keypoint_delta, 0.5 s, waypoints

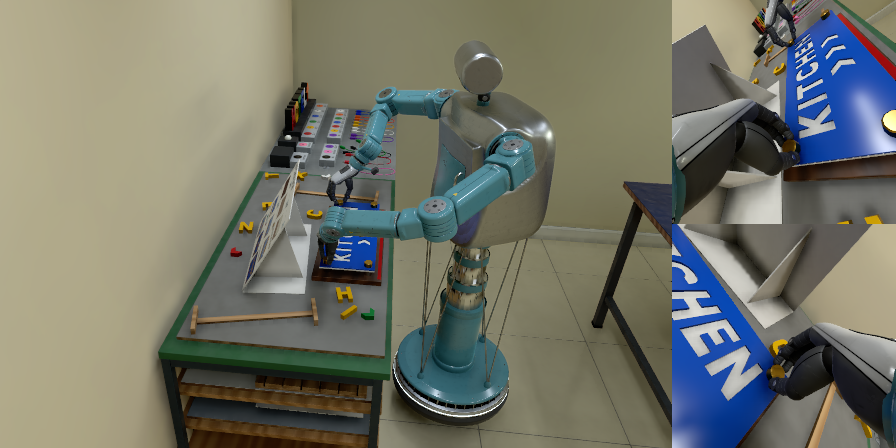R 35 921 1762, -2 100 -1, -98 -3 -20, 18, tips 14 29 124, 24 62 125, 6 62 125. L -7 923 1371, -1 100 2, 34 2 -94, 18, tips 17 -31 124, 24 -64 124, 7 -64 124. Base. Camera 1820, 1 50 86, 100 -2 0

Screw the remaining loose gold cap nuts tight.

R499500496482500485519500528t503523492i498488496m499490496 L498500501490500515519500490t502471488i497514495m499514494 B500500500
